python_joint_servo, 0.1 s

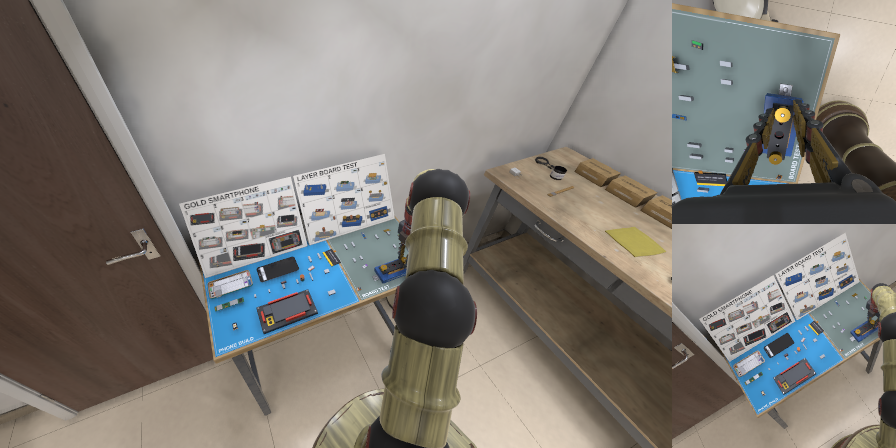R joints 54 43 28 65 0 41 -138, 440 -568 63, 1 -1 -100, -99 11 -1, 31. Torso joints 346. Camera 39 129 992, 54 -47 -70, -65 -76 0
arm.servo_j([0.947, 0.758, 0.496, 1.143, -0.001, 0.724, -2.409])
arm.gripper.move(0.031)
torso.move(0.346)

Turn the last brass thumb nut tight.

arm.servo_j([0.948, 0.757, 0.495, 1.143, 0.001, 0.726, -2.834])
arm.gripper.move(0.013)
